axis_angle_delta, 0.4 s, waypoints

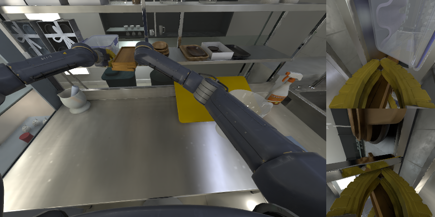R 863 124 329, 87 21 -44, -46 4 -89, 0. L 856 303 327, 87 -24 -44, 46 4 89, 0. Camera 100 -2 636, 69 -2 -72, -2 -100 0

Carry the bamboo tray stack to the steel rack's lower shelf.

right position: -1.5 -0.5 0.0; rotation: 0.54 0.24 0.81 1.1; gripper: 0.0
left position: -1.0 0.4 0.0; rotation: -0.91 0.17 -0.37 0.7; gripper: 0.0
